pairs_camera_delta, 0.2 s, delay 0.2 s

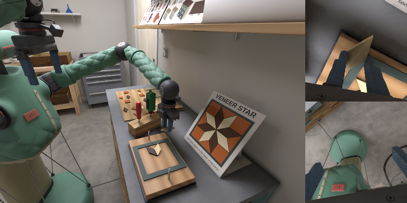R -345 -87 482, -1 89 45, -2 45 -89, 110. L 73 132 746, 0 89 46, 59 37 -72, 28. Camera 553, 0 -89 -45

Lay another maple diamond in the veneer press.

R: position x=+0 y=+0 z=+0 rotation rx=-0.1 ry=+0.0 rz=-0.1 | L: position x=-60 y=+40 z=-74 rotation rx=-0.3 ry=+8.1 rz=+4.2 grip=-27
